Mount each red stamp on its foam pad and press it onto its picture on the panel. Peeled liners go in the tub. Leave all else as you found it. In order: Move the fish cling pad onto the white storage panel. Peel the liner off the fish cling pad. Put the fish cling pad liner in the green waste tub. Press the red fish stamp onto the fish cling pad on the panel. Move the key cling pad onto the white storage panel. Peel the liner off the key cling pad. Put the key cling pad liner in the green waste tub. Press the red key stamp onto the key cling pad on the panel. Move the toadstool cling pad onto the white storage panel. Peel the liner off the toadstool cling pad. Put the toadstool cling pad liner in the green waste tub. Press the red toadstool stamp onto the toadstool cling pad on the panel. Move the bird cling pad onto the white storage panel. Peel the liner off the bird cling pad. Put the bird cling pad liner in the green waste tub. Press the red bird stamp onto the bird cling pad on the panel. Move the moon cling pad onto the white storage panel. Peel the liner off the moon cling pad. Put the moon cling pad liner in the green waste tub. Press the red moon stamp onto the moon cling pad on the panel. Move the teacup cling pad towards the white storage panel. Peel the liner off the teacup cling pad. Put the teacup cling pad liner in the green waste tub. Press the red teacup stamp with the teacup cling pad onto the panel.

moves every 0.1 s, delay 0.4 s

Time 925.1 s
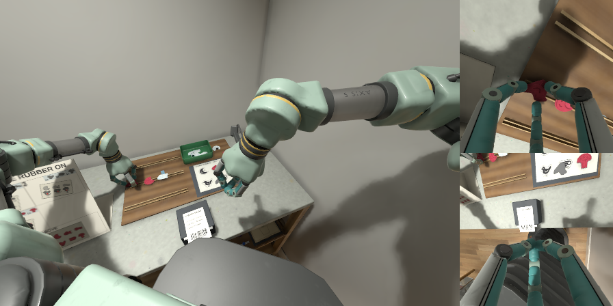C543 R498587311469595508592532476000t500491647i504503646m492501646e586526297 L383648362500600500517500599036t500524647i522487647m476487647e372559298

L574497501500502500500e524492532
L575499500500503500500
L574499500500503500500t500490496i489507495m512506495
L574498500500503500500t500492497i491506496m510505496
L574498500
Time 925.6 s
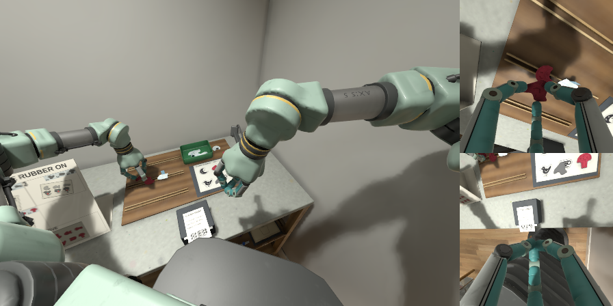C543 R498588311469595509592532476000t500491647i504503646m492501646e586526297 L401639363500600500519500598036t500524647i522487647m476487647e374555302

L575498500500502500500
L575499500500503500500
L575499500
L574499500500503499500e554501534
L574499500
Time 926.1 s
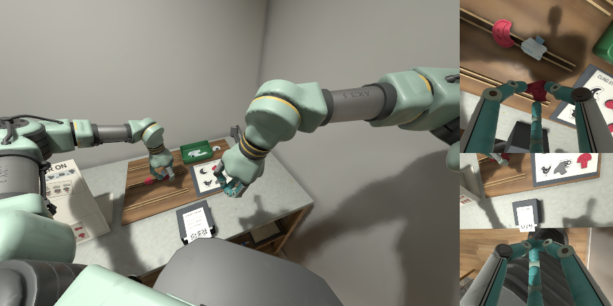C543 R498588311469595509592532476000t500491647i504503646m492501646e586526297 L431639363499600500523500597036t500524647i522487647m476487647e386554316

L572500500500502499500
L569503499500502500500
L561505500
L552506500501502500500
L541506499
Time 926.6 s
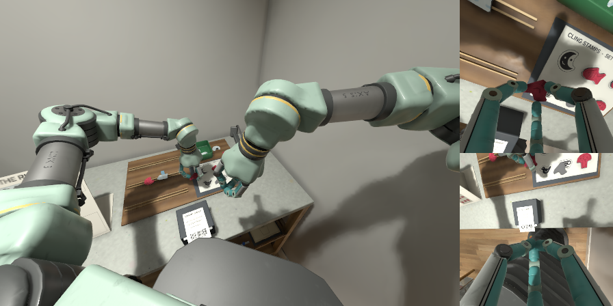C543 R498588311469595509592532476000t500491647i504503646m492501646e586526297 L462639364499600500526500597036t500524647i522487647m476487647e406554330

L531505499
L519503499
hold
hold
hold
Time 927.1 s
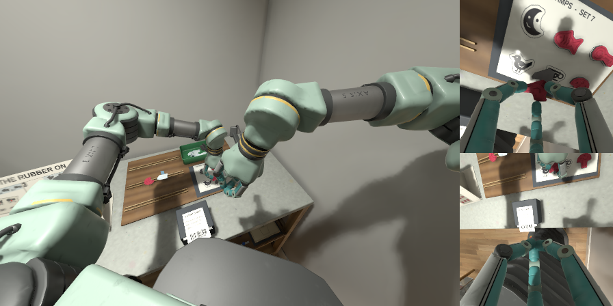C543 R498588311469595509592532476000t500491647i504503646m492501646e585526297 L486642364499600500529500596036t500524647i522487647m476487647e426557338

hold
hold
hold
L500499500
hold
hold
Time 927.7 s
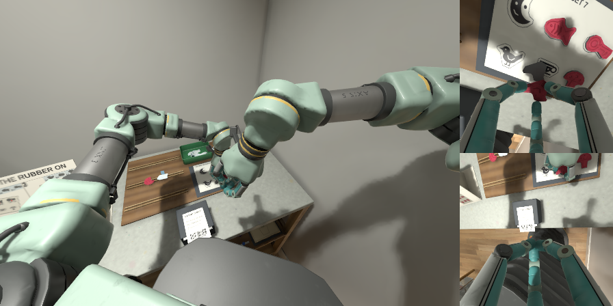C543 R498588311469595509592532477000t500491647i504503646m492501646e585526297 L491643364499600500529500596036t500524647i522487647m476487647e430558339

hold
L496500502
L492502506
L488507509500501500500
L488511510499501499500
L491515507
L495517504
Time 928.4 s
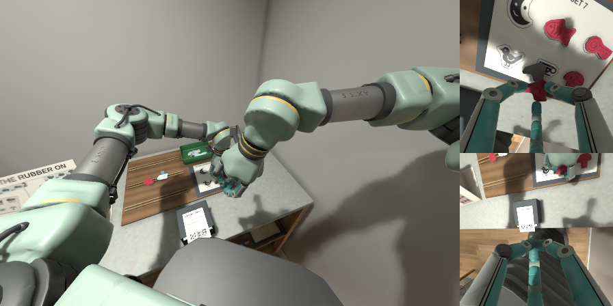C543 R498588311469595509592532476000t500491647i504503646m492501646e585526297 L491643365499600500529500596036t500524647i522487647m476487647e430558339

L498515500
L500512499
L500508498
L501505498
L501503499
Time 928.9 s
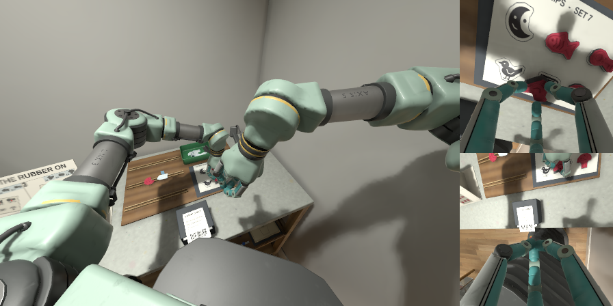C543 R498588311469595509592532476000t500491647i504503646m492501646e585526297 L486648368500600499530501596036t500524647i522487647m476487647e429561338

L501503499
hold
Lt500491496i489507495m512507495
Lt500490497i487508495m513507495
Lt500489496i487508494m513508494
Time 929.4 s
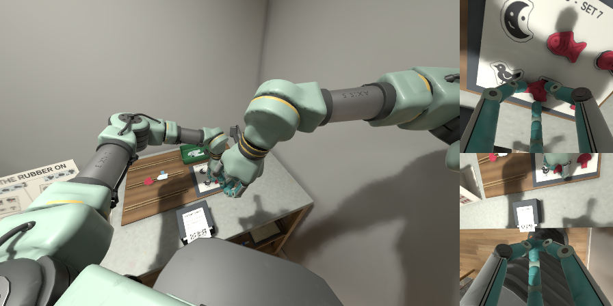C543 R498588311469595509592532476000t500491647i504503646m492501646e585526297 L486652369500600499530501596036t500524647i522486647m476487647e429564338

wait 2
L500496498500503500500i487509494
L500491498500507500500
L500486498500516500500
L499483498501525500500
L497483498501536500500
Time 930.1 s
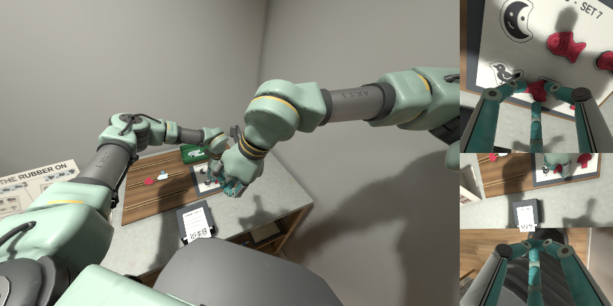C542 R498588311469595509592532477000t500491647i504503646m492501646e585526297 L486652369500600499530500596036t500524647i522486647m476486647e429564338

L496484498500543500500
L494486499500547500500
L494488499500548501500
L492489499500548500500
L492491498500549500500
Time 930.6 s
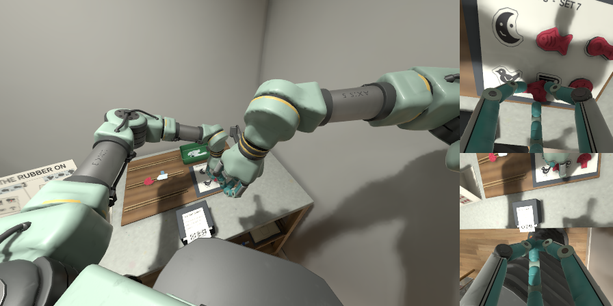C543 R498588311469595508592532476000t500491647i504503646m492501646e585526297 L486648368500600500552500585036t500524647i522486647m476486647e428560338

L491492498500549500500
L491494498500549500500
L490495498500549500500
L490495499500549500500
L489497498500549500500
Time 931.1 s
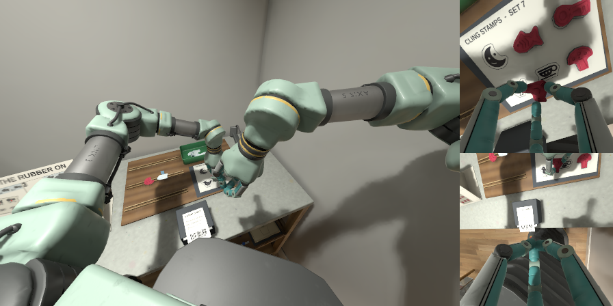C543 R498588311469595509592532476000t500491647i504503646m492501646e585526297 L483643369500600500594500534036t500524647i522486647m476486647e426555337

L490497498500549500500
L489498498500549500500
L489499498500549500500
L488499498500549500500
L488499498500548500500
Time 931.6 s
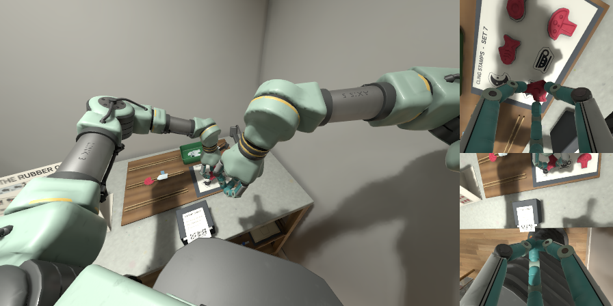C543 R498588311469595509592532477000t500491647i504503646m492501646e585526297 L479642368500600500594500465036t500524647i522486647m476486647e423552337

L487499499500548500500
L487499499500546500500e495496498
Rt500504498 L487500498500541500500e496494498
L488500498500534500500e496495498
L492499498500522500500e498498499
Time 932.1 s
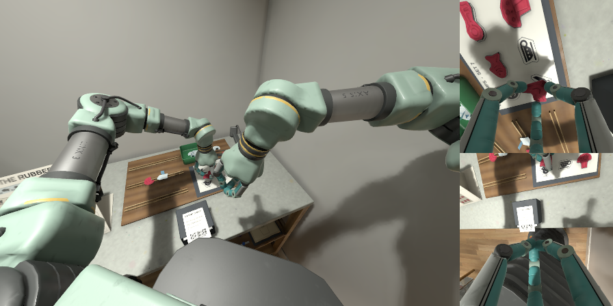C543 R498588311469595509592532476000t500491647i504503646m492501646e585526297 L474642368500600500549500413036t500524647i522486647m476486647e420550336

Le499503500
hold
hold
hold
L505500495
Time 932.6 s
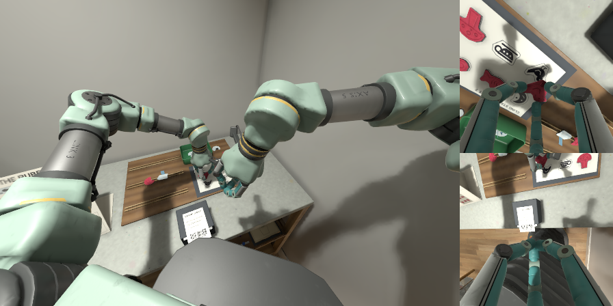C543 R498588311469595509592532476000t500491647i504503646m492501646e585526297 L469642368500600500495500400036t500524647i522486647m476486647e417548334

L509503492
L513508489501499500500
L513513490
L510516492
L506517495500499500500
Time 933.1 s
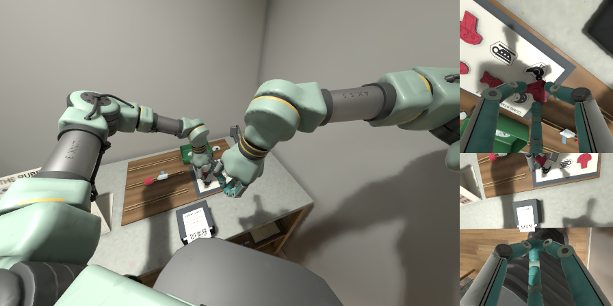C543 R498588311469595509592532476000t500491647i504503646m492501646e585526297 L469643368500600500493500400036t500524647i522486647m476486647e417548334

L502515497
L501512498
L500509499
L500506499
L500505499
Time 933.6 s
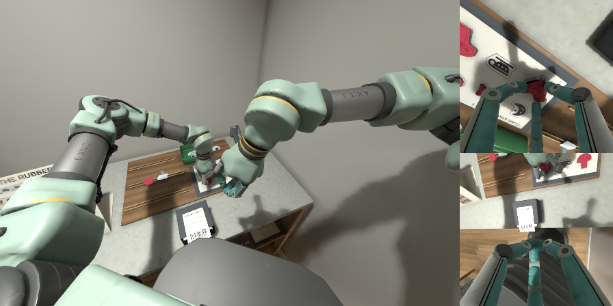C543 R498588311469595509592532476000t500491647i504503646m492501646e585526297 L472649365500600500494500400036t500524647i522486647m476486647e420552336

L501505498
hold
hold
hold
L501499499500500500500
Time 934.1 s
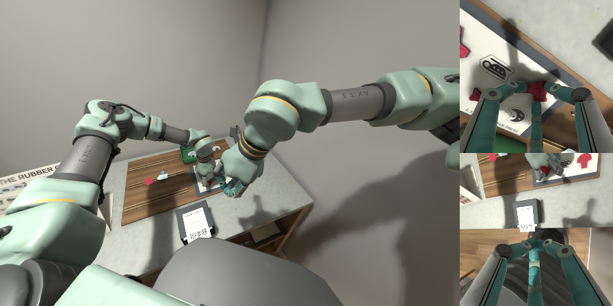C543 R498588311469595509592532477000t500491647i504503646m492501646e585526297 L473652365500600500494500400036t500524647i522486647m476487647e421555336

hold
hold
hold
L501498498
hold
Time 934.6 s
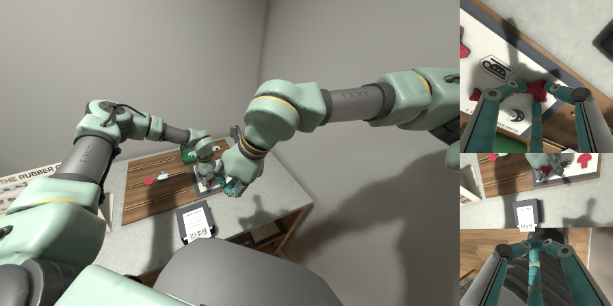C542 R498588311469595509592532476000t500491647i504503646m492501646e585526297 L473652365500600500494500400036t500524647i522486647m476487647e421555337

hold
L500499499
hold
Lm514507495
L500501499t500493497i491507496m511506496
L500504499t500500498i498503498m504502498
Lt500505500i503500500m499499500
L500504498t500505500i504499500m498498500
Lt500505501
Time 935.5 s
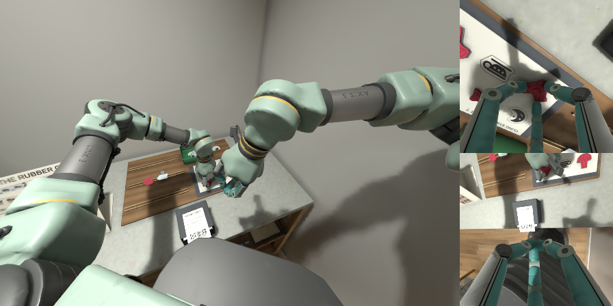C543 R498588311469595509592532476000t500491647i504503646m492501646e585526297 L473652365500600500494500400036t500524647i522486647m476487647e421554336

Lt500506501i504498501m498497501
Rm506499498 Lt500506501i502498500m498497501
Rt500505498 L500502498t500507501i500499500m498497501
Lt500507502
L499501499m497497501
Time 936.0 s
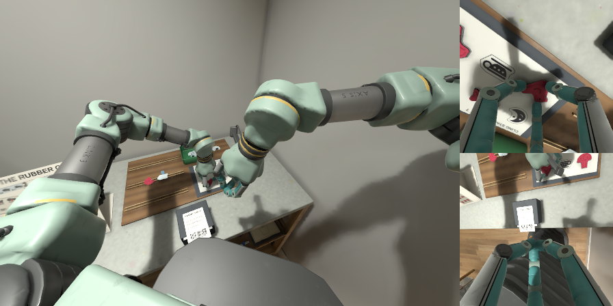C543 R498588311469595509592532477000t500491647i504503646m492501646e585526297 L473653365500600501494501400039t500526646i525486647m475487646e421555336

L499498499t500499500i497502499m501500500
L500495499t500493498i493504498m506503499
L500491498t500492498
L501487498i493504498
L500482498500499500500t500501501i503498501m496498501
L501477498500497500500t500500501i500500501m499500501
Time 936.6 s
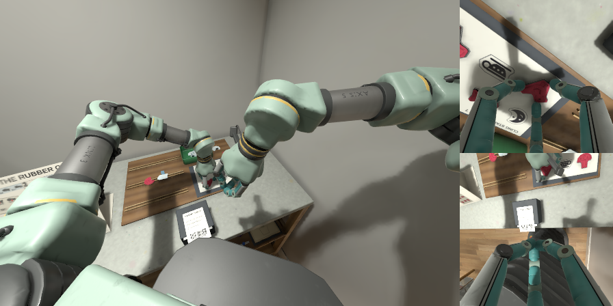C543 R498588311469595509592532477000t500491647i505503646m492501647e585526297 L472653365500600501494501400045t500534647i526485647m476486645e421555336

L501471500502488501500t500491501i494504502m507504502
L502467501504477502500t500489501i491505501m509505501
L503465507506465502500t500488500i491505500m509505500
L504465512508457502500t500496499i495503498m505503498
L506469518509452501500t500497500i497501500m502502500
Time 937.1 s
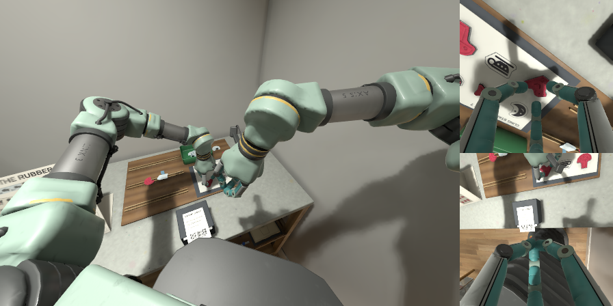C543 R498588311469595509592532476000t500491647i505503646m492501647e585526297 L472648365500600500495500400037t500528646i522487646m478487646e420552335

L507474522511450501500t500497499i497502499m503502499
L508482525511449499500t500499500i500500501m500500501
L508487526512449498500
L507490527513449497500
L508491526514450496500
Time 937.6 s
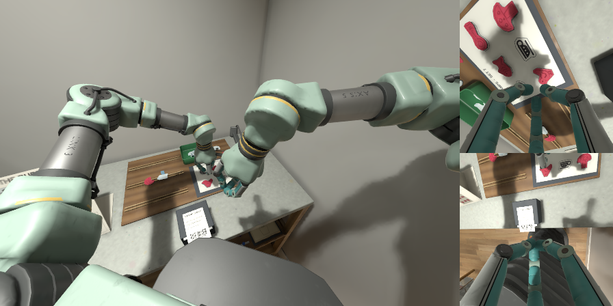C543 R498588311469595509592532476000t500491647i505503646m492501647e585526297 L473635369496600508541509409014t500515646i512493646m487493646e420544335

L507492525514450495500
L508492524515451494500
L507492524516451493500
L507492524517452492500
L507492524518452490500
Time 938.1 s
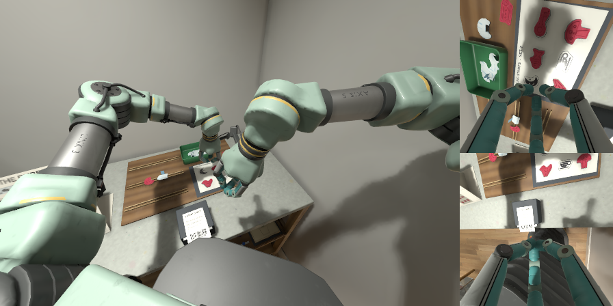C543 R498588311469595509592532476000t500491647i505503646m492501647e585526297 L476629381489598519591518462012t500514646i512493647m488493647e426544336

L508493524518452489500
L507492525519452488500
L508492525519453488500
L507492526520454487500
Rt500504497 L508492526521455486500
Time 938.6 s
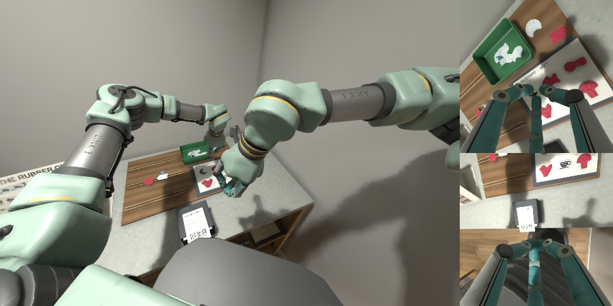C543 R498588311469595509592532476000t500491647i505503646m492501647e585526297 L479627392482594530594508532013t500514646i512493647m488493647e433546338

L508492528522455485500
L509491530522456484500
L509490532522457483500
L509490534522460483500
L509491532520466485500
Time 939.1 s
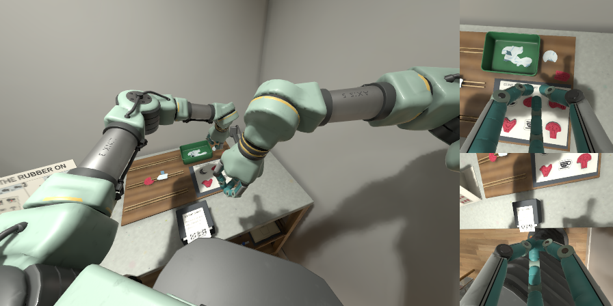C543 R498588311469595509592532476000t500491647i505503646m492501647e585526297 L481624403474588540552478582013t500514646i512493647m488493647e441550340

Rt500505498 L508492528516473488500
L505494517510484493500
L502495508506492497500
hold
hold
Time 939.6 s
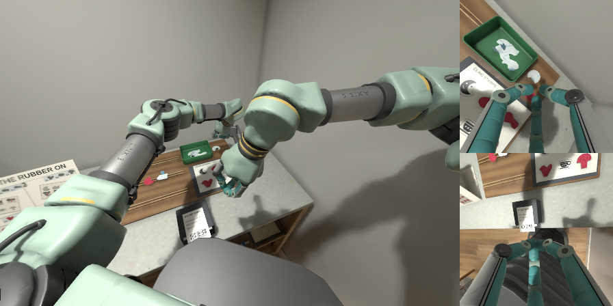C543 R498588311469595509592532476000t500490647i505503646m492500647e585526297 L485620417468582548491447584013t500514646i512493647m488493647e454557340

hold
hold
hold
hold
L500498497
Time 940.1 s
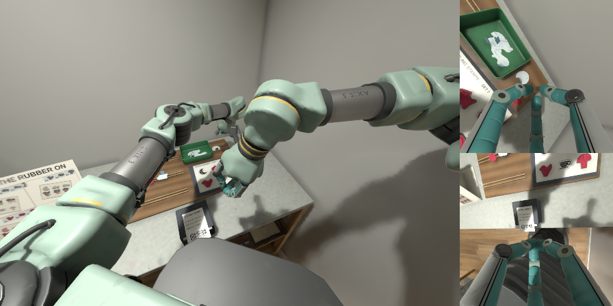C543 R498588311469595509592532476000t500490647i505503646m492501647e585526297 L486619422465579551475440576013t500514646i512493647m488493647e461559339

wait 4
L498499497 B500500499
L495499497500499499500 B500500497
L491498497 B500500494
L487498498500498500500 B499501492
L484498497500498500500 B499501490
L481498497500497500500 B499501487
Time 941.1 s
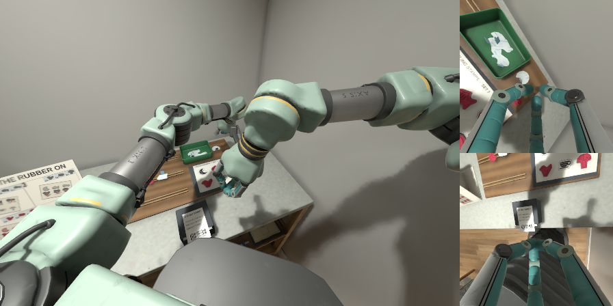C543 R498588311469595509592532476000t500490647i505503646m492501647e585526297 L486619422465579551476440576013t500514646i512493647m488493647e460559339

L477497496500496500500 B499501485
L475498496500496500500 B499501483
L471498496500495500500 B499501481
L468498495500495500500 B499501479
L466498495500495500500 B499501478
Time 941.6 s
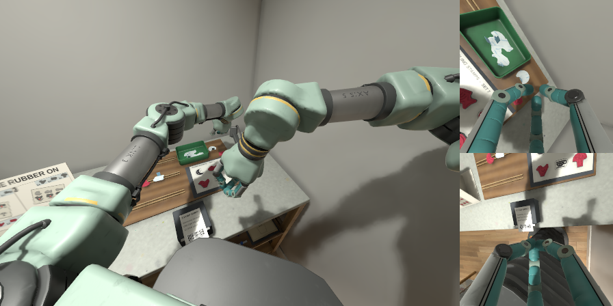C543 R498588311469595509592532476000t500490647i505503646m492501647e585526297 L480619422464579550473440576013t500514646i512493647m488493647e455558340

L465498493500495500500 B499501477
L463498492500494500500 B498501475
L462499492500494500500 B498502474
L461498491500494500500 B498502474
L461498491500494500500 B499502474
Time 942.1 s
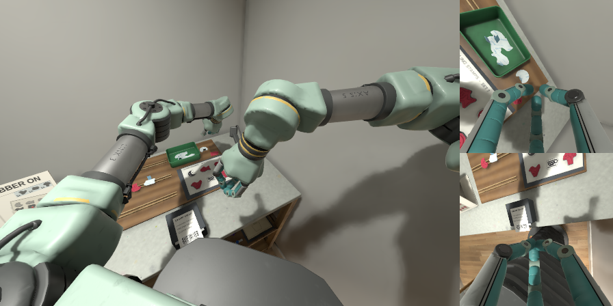C543 R498588311469595509592532476000t500490647i505503646m492501647e585526297 L467619421461579547468440574013t500514646i512493647m488493647e445557340

L461498490500494501500 B499501474
L462498489500493501500 B499501474
L463498489500493500500 B498501475
L464498488500494500500 B498502476
L464498487500494500500 B498502477
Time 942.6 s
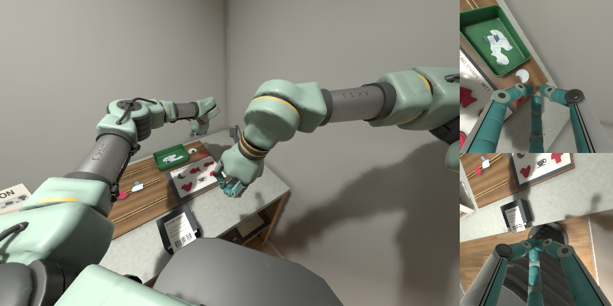C543 R498588311469595509592532477000t500490647i505503646m492501647e585526298 L451619418458579544462441571013t500514646i512493647m488493647e433555338

L466498488500495500500 B499501478
L469498489500495500500 B499501479
L473498489500495500500 B499501481
L476498490 B499501483
L478498490500496500500 B499501485
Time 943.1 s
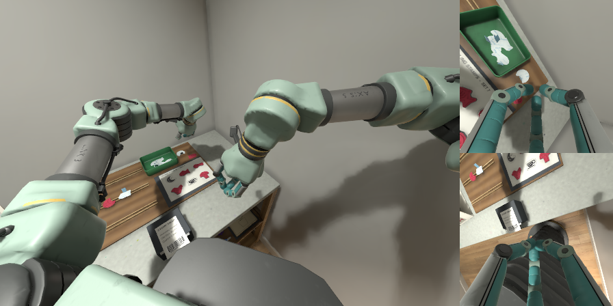C543 R498588311469595509592532476000t500490647i505503646m492501647e585526298 L435619414454579540456440567013t500514646i512493647m488493647e421554336

L481498491500497500500 B499501487
L485498492500497500500 B499501489
L487498493 B500500492
L492498495500498500500 B500500494
L495498496
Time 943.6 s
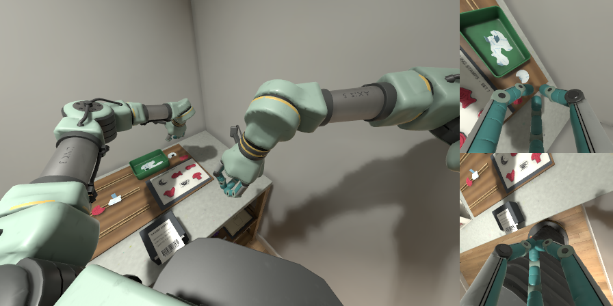C543 R498588311469595509592532476000t500490647i505503646m492501647e585526297 L424619410451579537452440564013t500514646i512493647m488493647e412553333

hold
hold
hold
hold
hold
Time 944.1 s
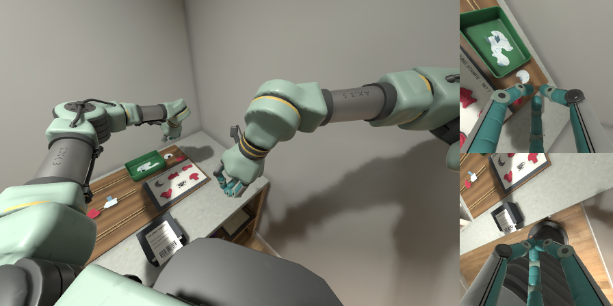C543 R498588311469595509592532476000t500490647i505503646m492501647e586526297 L420619408450579535450441563013t500514646i512493647m488493647e410553331

hold
R501503498e500506501 L501503498e503507502
R501511498e500514501 L501510498e503514502
R501521498e500523501 L500520498e504523502
R501530499e500531502 L500528499e504530502
R500530499e500531502 L500530499e504531502
R500526499e500528501 L501525499e504529502
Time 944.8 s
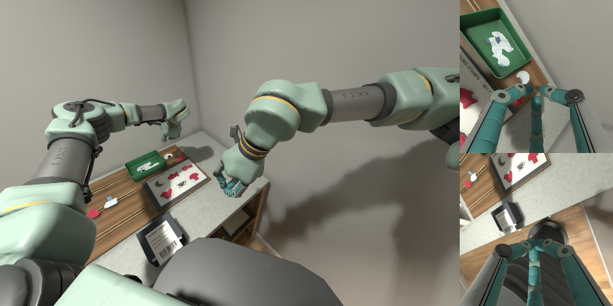C543 R498588311469595509592532476000t500490647i505503646m492501647e586526297 L420619408450579535450441563013t500514646i512493647m488493647e409553331

R500523498e500526500 L501523498e503527502
R501524498e500527500 L501522498e503528501
R501524498e500528500 L500523498e503528501
R501523498e501528500 L500522499e503528501
R501518499e500524499 L500518499e503524501
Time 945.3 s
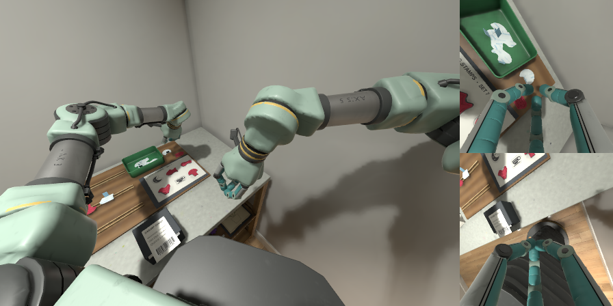C543 R498590311469595508592532476000t500490647i505503646m492501647e586527297 L420622408450579535450441563013t500514646i512493647m488493647e410554331

R501510499
hold
L501498498
hold
hold
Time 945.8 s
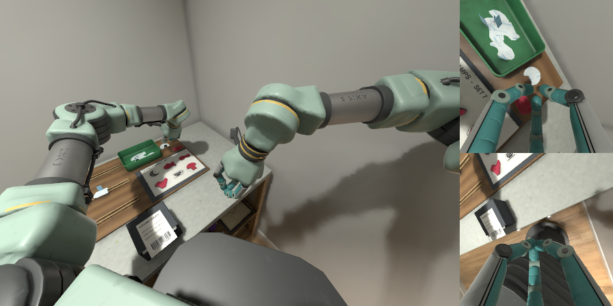C543 R498589311469595508592532477000t500490647i505503646m492501647e586527297 L420620408450579535450441563013t500514646i512493647m488493647e409554332

hold
R500500499
L499501499498500500500
L496506500493500499500
L492512502486499498500
L490518504480499497500
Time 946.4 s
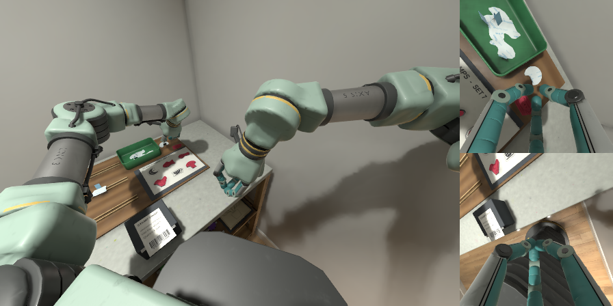C543 R498588311469595509592532476000t500490647i505503646m492501647e586526297 L420619408450579535450441563013t500514646i512493647m488493647e409553332

L489519504480499497500
L490519503485500498500
R501499498 L491516501
L493512499
L495507499500500500500t500496500i495503500m505503500
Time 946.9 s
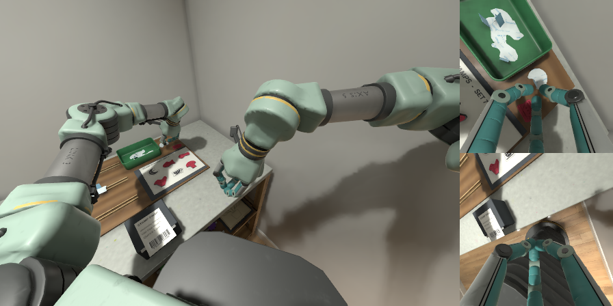C543 R498588311469595509592532476000t500490647i505503646m492501647e586526297 L417624409452585521448453571013t500514646i512493647m488493647e414555334

hold
Lt500495500
Lt500495500i495503499m506503499
Lt500497500i495503499
Lt500493496i489507493m511506493
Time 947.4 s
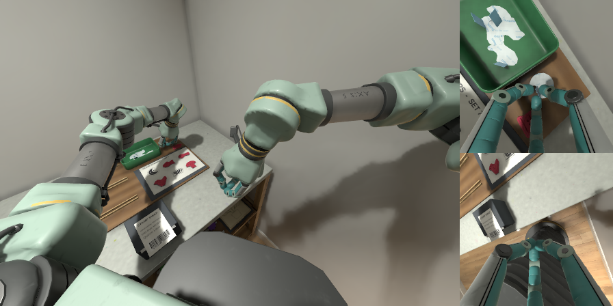C543 R498588311469595509592532476000t500490647i505503646m492501647e586526297 L414630410453587513447461575009t500513646i511494647m489494647e421560336

Rm505500497 Lt500484490i479512484m520512484
Lt500478484i472516475m527516475
Rm505500498 Lt500479486i473515477m526515477
Li473515477m527515477
hold
